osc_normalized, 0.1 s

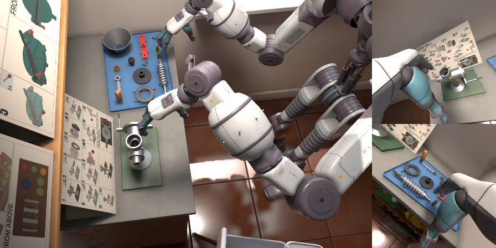R 526 -452 982, 0 0 -100, 100 0 0, 119, tips 21 -14 152, 30 130 154, 6 130 155. L 731 22 1211, 0 0 -100, -100 0 0, 119, tips 21 13 152, 30 -130 154, 6 -130 154. Base. Camera 840 525 2225, -15 -42 -90, -94 34 0

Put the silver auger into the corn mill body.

[0.000, 0.000, 0.000, 0.000, 0.000, 0.000, -1.00, 0.000, 0.000, 0.000, 0.000, 0.000, 0.000, 0.000, 0.000, 0.000, 0.000, 0.000, 0.000, 0.000, 0.000, 0.000, -1.00, 0.000, 0.000, 0.000, 0.000, 0.000, 0.000, 0.000, 0.000, 0.000, 0.072, 0.102, -0.035]
